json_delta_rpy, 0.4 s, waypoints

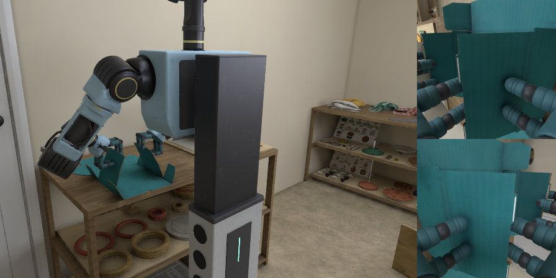R 452 -57 110, 1 70 -71, 1 71 70, 40, tips 19 -28 112, 19 28 112, -19 28 112, -19 -28 112. L 454 63 109, -1 -71 -71, 1 71 -71, 39, tips 19 27 112, 19 -28 112, -19 -28 112, -19 27 111. Base. Camera -687 622 565, 70 -65 -28, -68 -74 2

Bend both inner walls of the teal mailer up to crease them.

{"right": {"position": {"x": -0.1, "y": -50.9, "z": 30.7}, "rotation": {"roll": -3.7, "pitch": 0.0, "yaw": -0.1}, "grip": 0.35, "thumb": {"thumb_x": 0.0, "thumb_y": -0.3, "thumb_z": 0.1}, "index": {"index_x": 0.0, "index_y": 0.1, "index_z": -0.5}, "middle": {"middle_x": 0.0, "middle_y": 0.1, "middle_z": -0.5}, "ring": {"ring_x": 0.0, "ring_y": 0.0, "ring_z": -0.1}}, "left": {"position": {"x": 0.5, "y": 50.9, "z": 30.7}, "rotation": {"roll": 4.0, "pitch": -0.3, "yaw": 0.0}, "thumb": {"thumb_x": 0.0, "thumb_y": 0.3, "thumb_z": 0.3}, "index": {"index_x": 0.0, "index_y": -0.6, "index_z": -0.3}, "middle": {"middle_x": 0.0, "middle_y": -0.6, "middle_z": -0.4}, "ring": {"ring_x": 0.0, "ring_y": 0.5, "ring_z": 0.4}}, "base": {"forward": -0.1, "left": 0.1, "turn_left": 0.0}}
